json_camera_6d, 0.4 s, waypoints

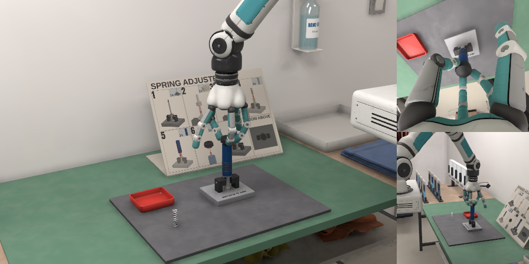R 76 14 1409, 2 94 33, 74 21 -64, 30, tips 0 -23 146, 90 -29 145, 14 19 147, -13 18 146, -89 -29 145. Camera 1417, -2 -94 -33
{"arm": {"position": [0.076, 0.014, 1.409], "rotation": [0.670, -0.258, 0.696, 0.742, 0.208, -0.638], "gripper": 0.030, "thumb": [0.000, -0.023, 0.146], "index": [0.090, -0.029, 0.145], "middle": [0.014, 0.019, 0.147], "ring": [-0.013, 0.018, 0.146], "little": [-0.089, -0.029, 0.145]}}

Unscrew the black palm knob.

{"arm": {"position": [0.076, 0.013, 1.409], "rotation": [0.689, -0.254, 0.679, 0.725, 0.213, -0.655], "gripper": 0.030, "thumb": [0.000, -0.024, 0.146], "index": [0.089, -0.029, 0.145], "middle": [0.014, 0.019, 0.147], "ring": [-0.014, 0.018, 0.146], "little": [-0.089, -0.029, 0.145]}}
